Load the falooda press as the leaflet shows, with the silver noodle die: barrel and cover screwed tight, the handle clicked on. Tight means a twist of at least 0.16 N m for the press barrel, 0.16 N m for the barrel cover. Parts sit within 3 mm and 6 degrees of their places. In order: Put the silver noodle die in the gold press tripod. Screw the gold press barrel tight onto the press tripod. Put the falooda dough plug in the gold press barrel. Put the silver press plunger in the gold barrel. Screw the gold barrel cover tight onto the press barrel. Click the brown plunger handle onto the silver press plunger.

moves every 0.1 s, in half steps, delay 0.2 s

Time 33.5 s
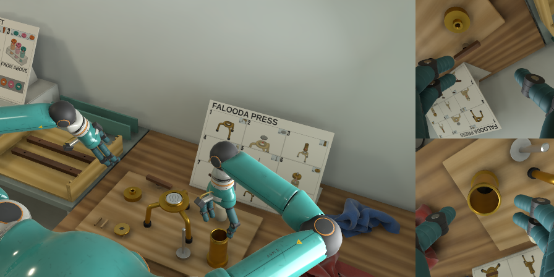C536 R518745491500600500436500577068t500457646i512541647m488542647e570699438 L434736554541582540461475589069t500544645i512457647m488457647e341688503

R502538499i500497500m500497500
R500538500t500514498i500489499m500489499
R500534500t500503500i500497500m500497500
R500526500t500512498i500490499m500490499
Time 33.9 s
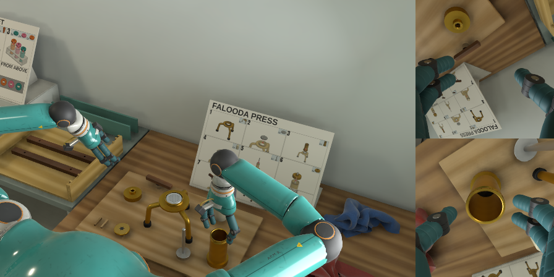C536 R519752490500600500436500577063t500459646i512539647m488539647e570703437 L434736554541582540461475589069t500544645i512457647m488457647e341688503

R501518498t500502500i500497500m500497500
R501510498t500504500i500495500m500495500
R500506500t500500501i500500501m500500501
Rt500512498i500491499m500490499
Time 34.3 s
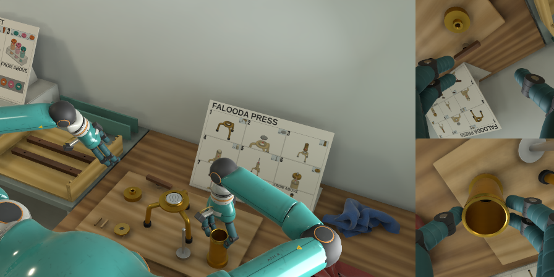C536 R519758490500600500436500577046t500468645i512531646m488532646e571706437 L434736554541582540461475589069t500544645i512457647m488457647e341688503

Rt500524492i500482495m500482495
Rt500531488i500477493m500476493
Rt500529488
Rt500530488i500477493m500475492
